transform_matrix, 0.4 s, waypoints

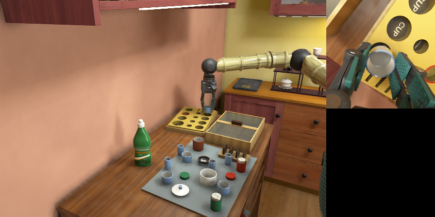R 800 -373 840, -1 0 -100, 86 50 -1, 42. Camera 224 939 1408, 52 -77 -38, -83 -55 -2
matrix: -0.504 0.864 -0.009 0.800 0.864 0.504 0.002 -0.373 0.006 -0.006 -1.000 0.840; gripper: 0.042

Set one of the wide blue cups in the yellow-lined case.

matrix: -0.504 0.864 -0.009 0.799 0.864 0.504 0.002 -0.373 0.006 -0.006 -1.000 0.828; gripper: 0.037
